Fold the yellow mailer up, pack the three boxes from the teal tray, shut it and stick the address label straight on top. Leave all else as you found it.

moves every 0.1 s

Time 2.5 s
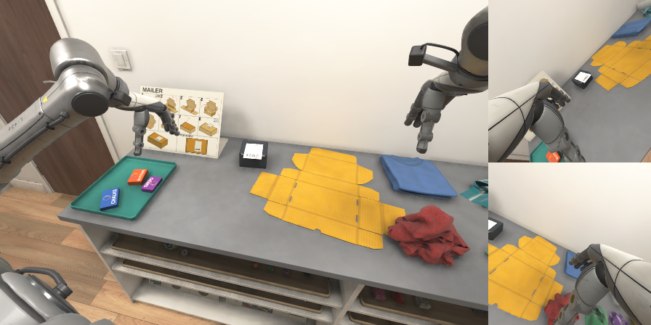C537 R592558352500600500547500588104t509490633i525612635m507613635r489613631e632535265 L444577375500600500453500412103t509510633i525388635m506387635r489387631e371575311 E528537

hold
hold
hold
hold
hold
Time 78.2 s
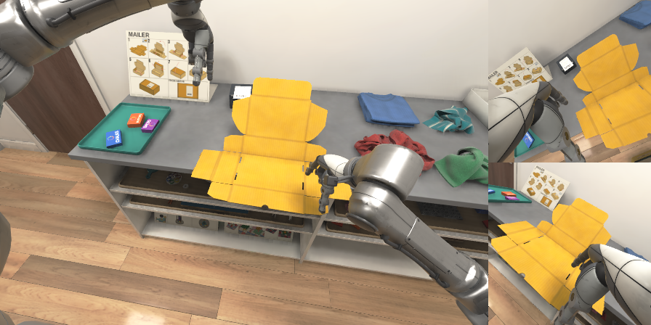C547 R546619338482598502496497600070t509493634i516610635m506547580r489544572e616619266 L477565381499594467490467406070t509508634i517390635m506453580r489457571e400534330 E509546

R500500511502502497500t500502500 L514520497505519497500t500498501i500504501
R500501510502502497500i500496500 L514520496505519497500t500493502i500509502m500500498r500499498
R500501510503502496500 L514519496505519496500t500498500i500501500m501500500r500499500
R499501510503502497500i500497500 L514520496505519496500t500495501i500505501r500500499
R499501510502502497500 L513520497505519497500t500504499i500497499m500500501r500500501
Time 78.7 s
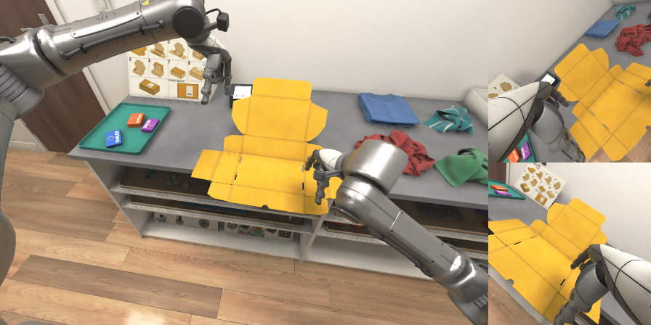C547 R547620344488599506499493600064t510495634i516605635m506547580r489544572e614618270 L484575380494597477457476413062t510503635i516396636m507453580r489456571e399543330 E509546

R499501511502502497500t499501501i500493501r500500499 L513520497505519497500t500500499i500500499
R500501511502502496500t500514503i501482501m501500497r500500497 L514520497505519497500t500499499r500500501
R500501511502502496500t500502500i500499500m501500500r500499500 L514520496505519497500i500502499
R500501510503502497500t501502499i500504499m500500501r500500501 L514520496505519497500t500499500i500503500
R500501510503502497500t500500498i499506499 L513520496505519497500t500491501i500511501m500500498r500500498
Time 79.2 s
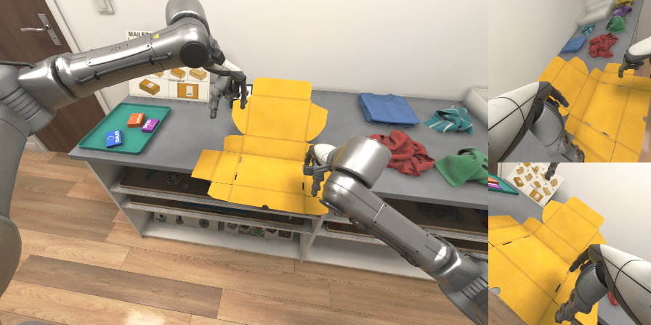C547 R547621350494599509502491600054t510501636i517596637m507547579r489543570e611617274 L491585380492599487431485430060t510502634i516398635m507453580r489456571e399552330 E509546

R499501509503502497500t499499500i500496500 L513520496505519497500t500499500i500501500m500500501r500501500
R498502508503502497500t500511501i501484500m500500497r500500497 L513520497505519496500t500498500i500500499m500500501e503513501
R495504504504502497500t500500499i500500499m500501500r500499500 L513520497504519496500t499500500i500501500m500500501r500500501e504514501
R493505500506502497500t501501498i500502499m500500501r500500501 L513520496504518497500t500492501i500511501m500500497r500499498
R489507494509502498500 L513520496505518497500t500500499i500501500m500501500r500499500
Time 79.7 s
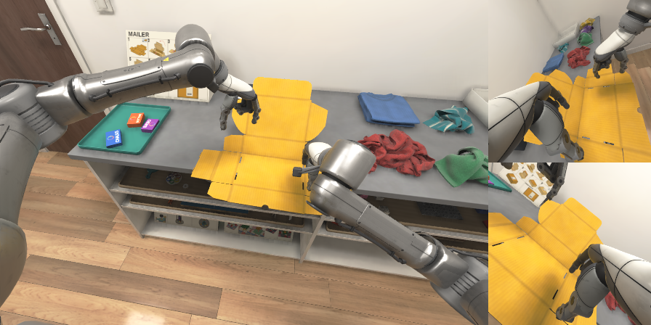C547 R546623354500599515505485599048t511505635i517592636m506547579r489543570e608618276 L498596379495600497410494457054t511498634i516403635m507453580r489457571e400559330 E509546

R486509489510502499500t501502500i500499500 L513520497505519497500t500500499i500498500m500500501r500500501
R483511485511503499500i500496500 L513520497505519497500t500501499
R481512483513503499500t500511500i500489500m500500498r500500498 L513520497505519497500t500497500i500505500m500499500r500501500
R480513482514502499500t500501500i500498500m501500500r500500499 L513521497505519497500t500488501i501516500m500500497r500500497
R481513481513502499500t501502500i499500500m500500501e492516480 L513521497505519497500t500498500i500501500m500501500r500499500
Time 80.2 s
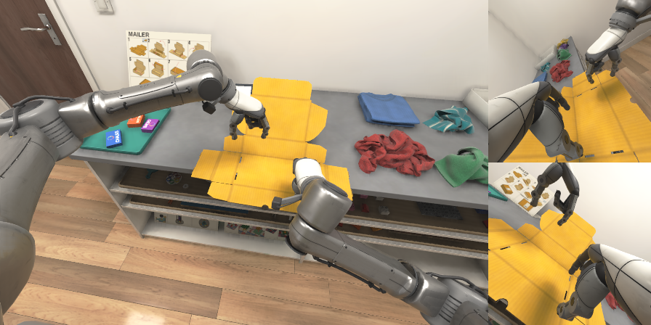C547 R537628348504593537509463592040t512510634i516587635m507547579r489544570e603628267 L505609378501600508400502494045t511493634i516411636m507453579r489457570e404567331 E509546

R483514482513502499500i500501500m500500501r500500501 L512523497504517498500t500499500i500498500m500500501r500500501
R485514484513501499500i500499500 L509528499504514498500i500493499
R488514487513501499500t500503500 L507536500503509498500
R490513488514501499500 L504543502501505499500i500498500
R492513489514500498500t500503500 L502546502
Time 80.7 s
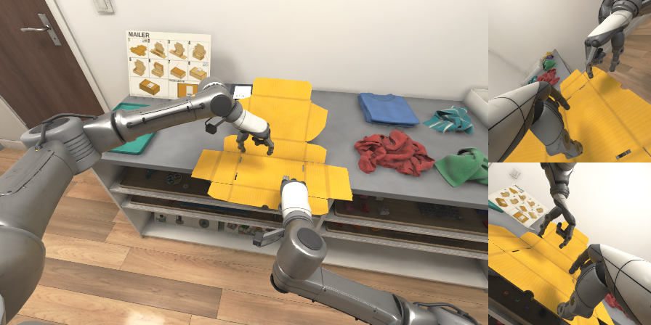C547 R529635342507581558510442580040t512511634i516588635m507547580r489544571e599635256 L510626379507599512401505516045t512492634i517407635m507453580r489457571e410577331 E509546

R493514490513500498500t500502500i500499500e503504486 L501546502
R494514491513500499500t500502500 L500539502
R495514492513499499500t500502500i500499500 L500530501
R497515498510499499500t500505500i501493500m500500499r500500499 L500523500
R499516503506500499500t500499500i500499500m500500499r501500500 L500518499
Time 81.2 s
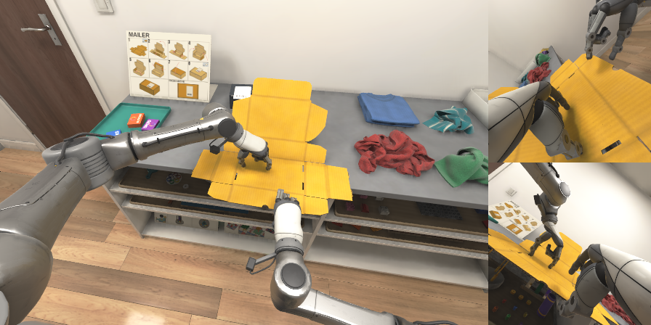C547 R526642339509566575508425565036t513514634i516586635m507547580r489544571e600637250 L511643381507599513401505516047t511493634i517406636m507453580r489457571e413587329 E509546

R500511504502500500500m500501500 L499518499t500499500
Rt500499500m500500501 L498517500499500499500
Rr499500500 Lt501497501
Ri500501500r499500500
Lt501496501
hold
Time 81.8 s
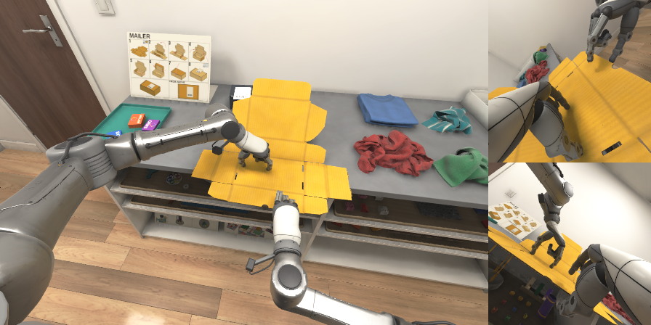C546 R526645341509564576508423564036t513514634i516587635m507547581r489544571e600637251 L511644382504599515401502516048t511494634i517406635m507453580r489457571e414587331 E509546

R500500502 Lt500495500i499504500
R500500503 Lt500491500i500508500m500500497r500499497
Lt500488500i500512500r500500497
Lt501489501i501510500m500500496r500500497
R500500501 Lt501491501i501506500m500500497r500500497
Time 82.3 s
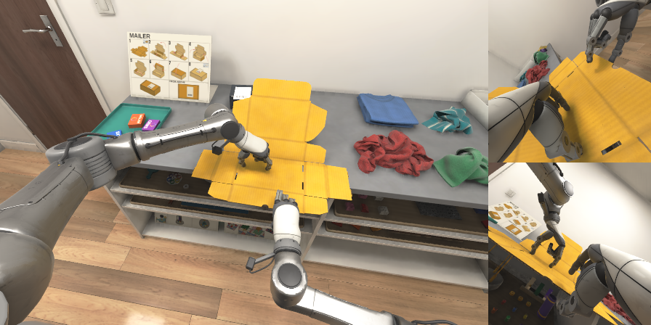C546 R527645342509564576508423564036t513514634i516587635m507547581r489544571e600637252 L511644382504599514401502515046t511493633i516409635m507453577r489457568e414587331 E509546

Lt501493501i501503500m500500497r500500497
R501500503 Lt500495501i500501500m500500497r500499497
R502498510 Lt500496501i500500501r500499499
R503494515499500500500e502495512 Lm500500501r500499501
R503485515496500500500e502494514 Li500499500r500500502
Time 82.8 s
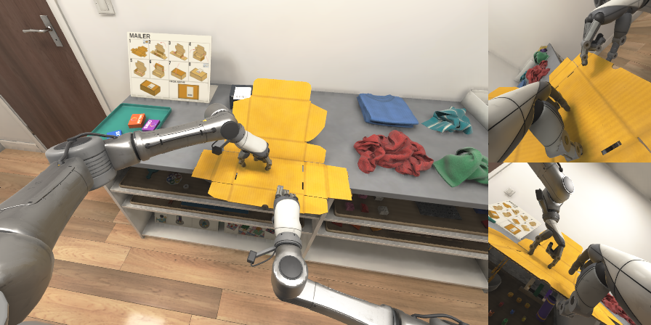C546 R528643346509565575508424565037t513514634i516587635m507547581r489544571e600636254 L511644382505599514401502515046t511493633i516410636m507453574r489455566e414587331 E509546

R503477514494500501500e500495515 Lt500497501m500500503r500501503
R503472516492500501500e498494519 Li500498500m500500503e499506497
R503471521490500501500t501505500e496492524
R504474526488500501500t501509500e495489528 Li501498500r500500501
R504480529486500502500t502511500e494487531 Lm500500501r500500501
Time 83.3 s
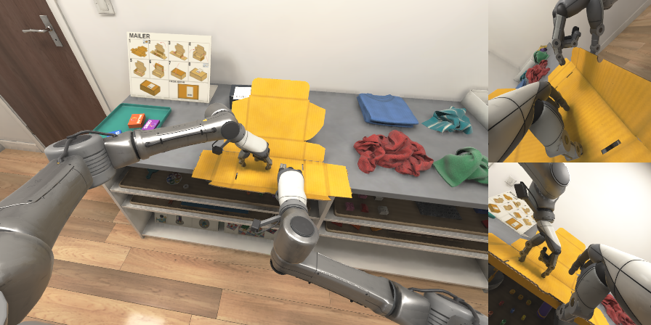C546 R529631355507578562509437577044t511507634i516587635m507547581r489544571e599632264 L511644382504599515401502515046t511493634i515408635m507453578r489456569e414586331 E509546

R505486531484500502500t502512500e493485534
R505492532482500502500t502514500e492484534 Lr500500501
R505498533481500502500t502514500e491483533
R505504533481500502500t502513499e491482531 Lm500500501
R505510532481500502500t502512499e491483528
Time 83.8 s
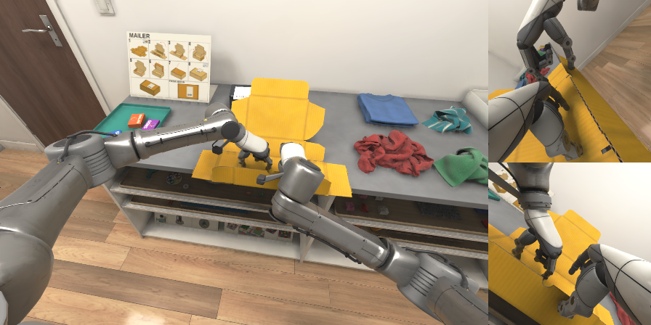C546 R532630368504593537511463592038t512513634i516587635m507547581r489544571e595624281 L511644382504599515401502515046t511493634i515408635m507453578r489456570e414585331 E509546

R504511527484500502500t502511499e491485523
R502507516491501501500
hold
hold
R499499496t501506500
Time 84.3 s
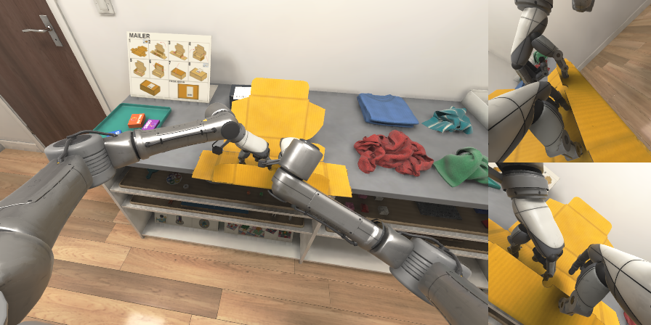C547 R532632374502597522512478597032t513519634i516587635m507547581r489544571e593620287 L511644382504599515401502515046t511493634i515408635m507453579r489456570e414586331 E509546

R497495482502500500500t501505500
R495493469t501503500
R494498463501500499500t500501500
R499499463501498499500t500498500e509509483
R512491463502495499500t500497500e524503480
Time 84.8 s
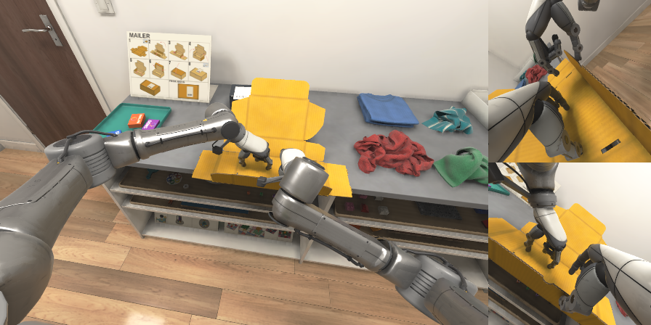C547 R531630360503597525510475596030t514521634i516587635m507547581r489544571e595625280 L511644382504599515401502515046t512493634i516407635m507453579r489456570e414585331 E509546

R525484464502493500500t499495500e536497476
R534485465502492500500t499495500
R538492466502492499500
R541501466502494499500
R540511469501495500500
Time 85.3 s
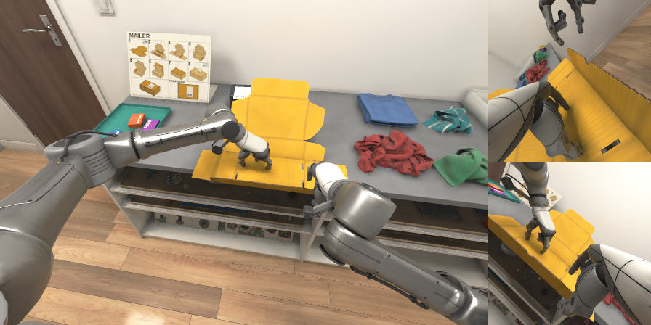C547 R549625340500595530497470595035t513515634i516587635m507547581r489544571e616622261 L511644382504599515401502515046t511493634i516408635m507453579r489456570e414585331 E509546

R534520476501496500500e537491445
R527529482e527492450
R521538488500498500500
R515536493
R508522497
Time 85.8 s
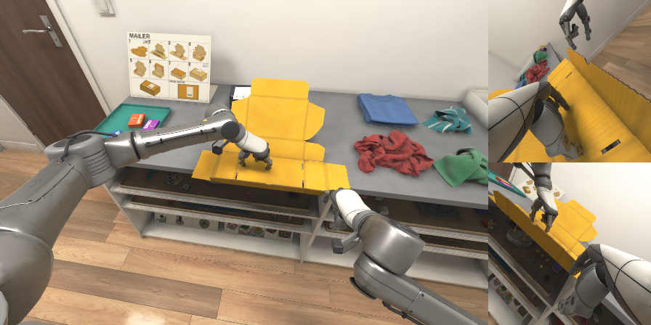C546 R561641332498595531493469595035t513515634i516587635m507547581r489544571e628620237 L511644382504599515401502515047t511493634i516408635m507453579r489456570e414586331 E509546

hold
hold
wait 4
R498500501
hold
hold
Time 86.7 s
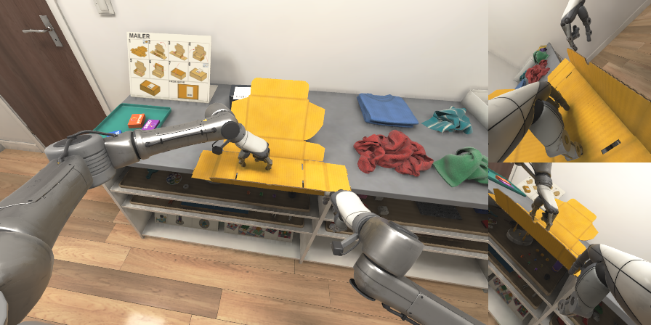C546 R561641332498595531493469595035t513515634i516587635m507547581r489544571e628620235 L511644382504599515401502515047t511493634i516408635m507453579r489456570e414586331 E509546

hold
Re495506497
Re482520489
Re468531482
Re459535480
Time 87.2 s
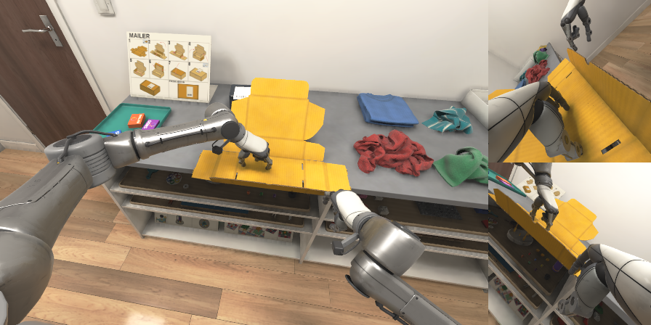C546 R561641332498595531493469595035t513515634i516587635m507547581r489544571e621627231 L511644382504599515401502515047t511493634i516408635m507453579r489456570e414586331 E509546

Re454535481
Re450533483
Re447530486
Re444526488
Re441523491
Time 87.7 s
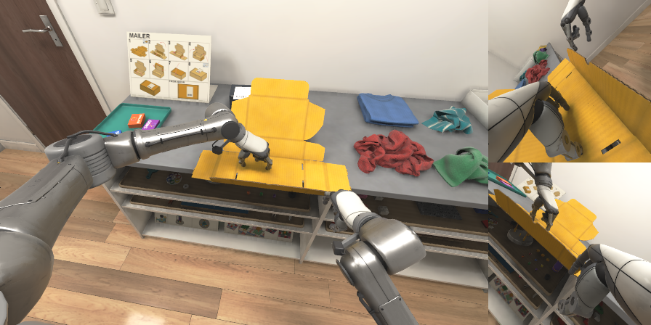C546 R561641332498595531493469595035t513515634i516587635m507547581r489544571e596643223 L511644382504599515401502515047t511493634i516408635m507453579r489456570e414586331 E509546

Re439519494
Re449513497
hold
hold
R501500502500500499500
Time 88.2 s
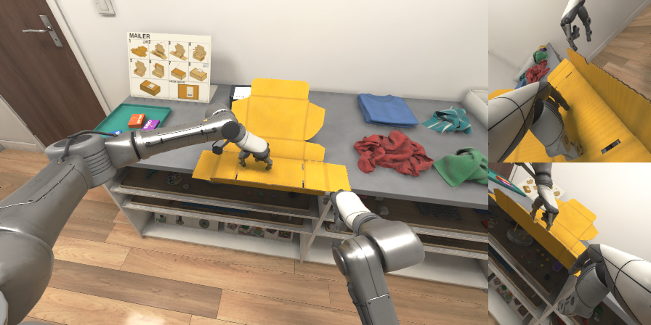C546 R561642332498595531493469595035t513515634i516587635m507547581r489544571e577648222 L511644382504599515401502515047t511493634i516408635m507453579r489456570e414586331 E509546

R504497514500498499500
R507494527501497499500
R505489533501496500500
R500486533502496500500
R491485531500496500500e501496539
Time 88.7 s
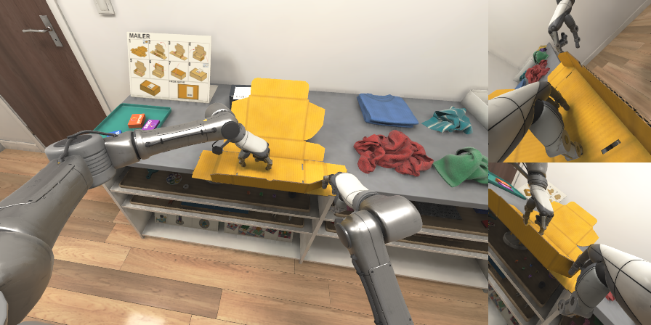C546 R563637346497595532487468594035t513515634i516586635m507547581r489544571e582646235 L511644382504599515401502515047t511493634i516408635m507453579r489456570e414586331 E509546

R483486528497496500500
R474487522493497499500
R469489515491499499500i500502500e496489543
R466493503490502499500e498489535
R466496494490504499500i500502500e499491527
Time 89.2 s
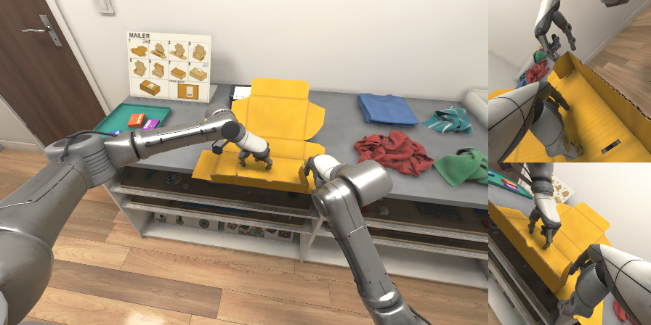C547 R549632352498598519485481597036t513515634i516587635m507547581r489544571e580642256 L511644382504599515401502515047t511493634i516408635m507453579r489456570e414585331 E509546

R468501486491504499500e499494517
R471507482492503499500e502496509
R476514479493502500500e505498501
R482517479493501500500e501502494
R490513486
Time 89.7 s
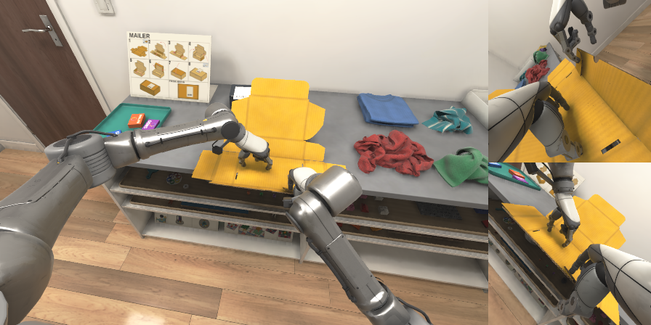C546 R536637342500600506490494599037t513515634i516589635m507547581r489544571e581641259 L511644382504599515401502515047t511493634i516408635m507453579r489456570e414586331 E509546

Ri501498500
Ri501498501
R501499502i501497501
R508492510502499500500
R516484517505499500500
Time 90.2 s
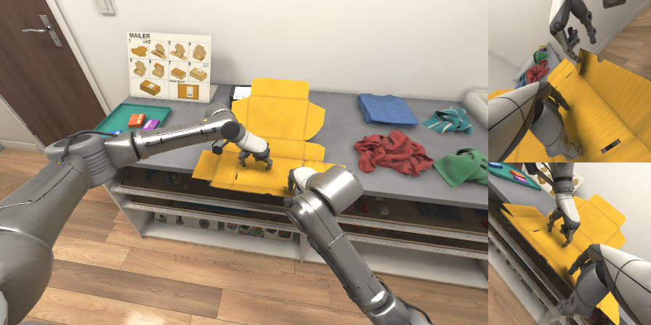C546 R538635344499600508489492599036t513515634i517587636m507547581r489544571e581641259 L511644382504599515401502515046t511493634i516407635m507453579r489456570e414586331 E509546

R525484519508498501500
R531488515509497501500i500499499
R535496508510496501500i500500499
R537501504511495501500
R538505507508493501500
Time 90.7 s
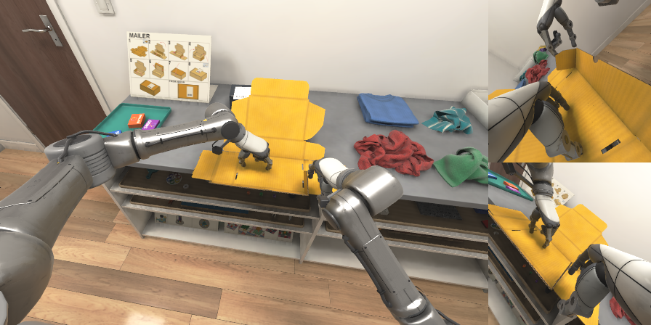C546 R555631350497597524482476595035t513515634i517586635m507547581r489544571e594639253 L511644382504599515401502515046t511493634i516407635m507453579r489456570e414586331 E509546

R539505516504490500500
R539503527499487500500
R538502535496485499500
R536501539495485499500
R533501541496485499500
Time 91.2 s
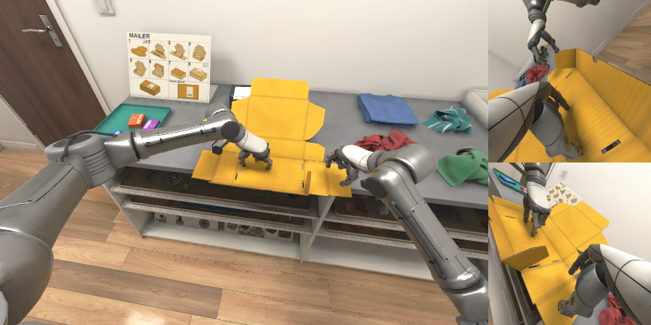C547 R574633365493598519459480589035t513515634i517586635m507547581r489544571e614626258 L511644382504599515401502515047t511493634i516408635m507453579r489456570e414586331 E509546

R528502543497486499500
R522504545498487500500
R516505547499489500500
R512506548500489499500
R507507544500490499500
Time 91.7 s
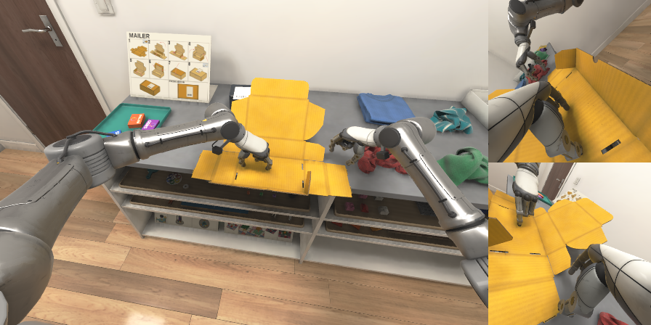C547 R585635389490598514440483578035t513515634i517586635m507547581r489544571e618610277 L511644382504599515401502515047t511493634i516408635m507453579r489456570e414586331 E509546

R500510538500492499500
R488514526
R479516515500498499500
R482512506
hold
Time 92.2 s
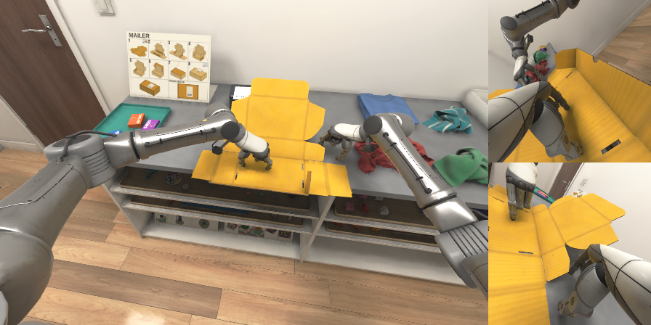C547 R579641398489599513435483574035t513515634i517586635m507547581r489544571e610606289 L511644381504599515401502515047t511493634i516408635m507453579r489456570e414585331 E509546

R498501501
hold
R498499499
R495493490498500500500
R491486481497500501500
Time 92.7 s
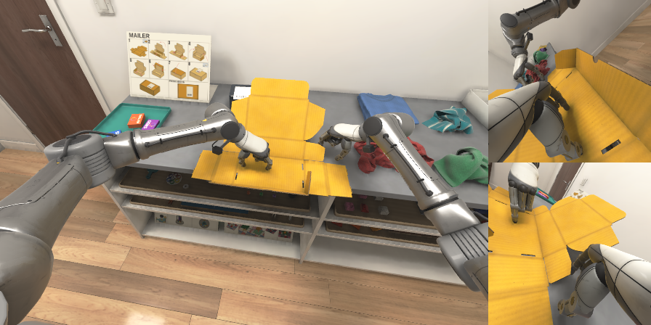C547 R578640396489599512435484575035t513515634i517586635m507547581r489544571e611606288 L511644381504599515401502515047t511493634i516408635m507453579r489456570e414585331 E509546

R488482475499499501500
R484483474502498502500i500501500
R478486478507497502500
R471490484510496502500
R467495492511496501500e489519490
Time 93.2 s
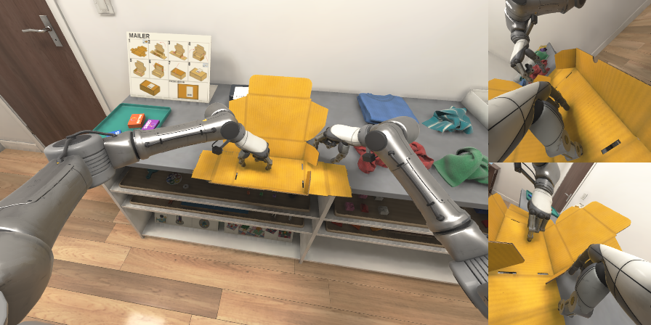C547 R569632385487597520434476571035t513515634i516586635m507547581r489544571e615612278 L511644382504599515401502515047t511493634i516408635m507453579r489456570e413585331 E509546

R465499501510497500500e483517498
R468504512508498499500i500501501e479512507
R471508519506500500500i500502501
R477514523505500501500
R482520523506499502500i500502500
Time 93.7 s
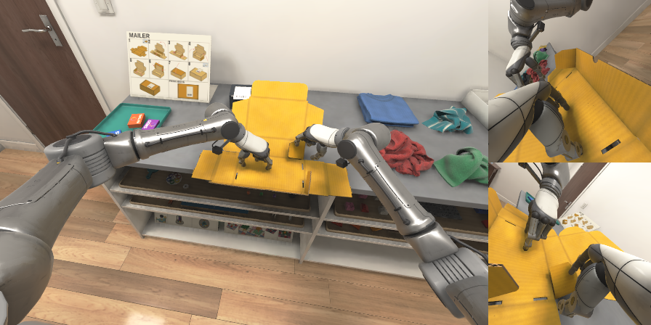C547 R554634391486593533432467565035t513515634i516587636m507547581r489544571e605618280 L511644382504599515401502515047t511493634i516408635m507453579r489456570e414585331 E509546

R487525522507498504500
R491527519507498504500
R496519512505499502500
R499510505
Rt499497501
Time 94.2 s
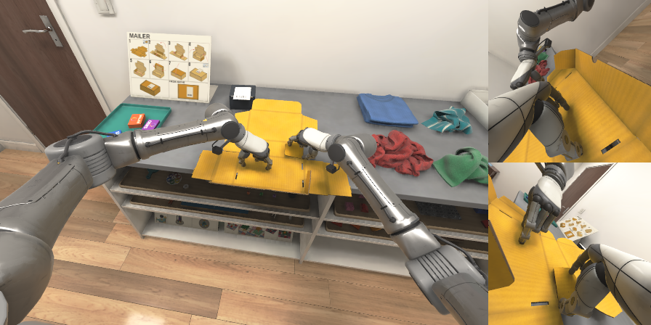C546 R550641400481590540432459560034t513517633i516588636m507547581r489544571e599620283 L511644382504599515401502516047t511494634i516408635m507453579r489456570e414586331 E509546

R500507502t499496501
R504496495497501499500t499495501
R508484488494502497500t499495501i500500499 Li500501500m500500499
R515476484493502497500t499494501i500499499
R521476483492501497500t500499500 Li500501500r500500499
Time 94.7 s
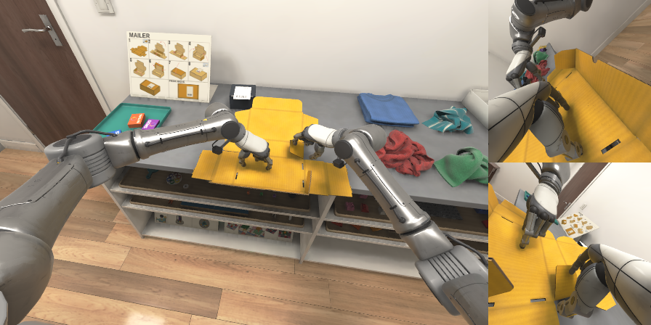C547 R553636394485593535432465564038t512513634i516587635m507547581r489544571e603618281 L511644382504599515401502516047t511493634i516407635m507453578r489456570e414585331 E509546

R527483485492500499500t500502500
R531489487493499500500i500500501 L497512498
R529491487494498500500 L497495497
R523488484494497498500 L497474496i501500500r500500501
R510479474497493496500 L498454495t500500499i500498500m500500502r500500502
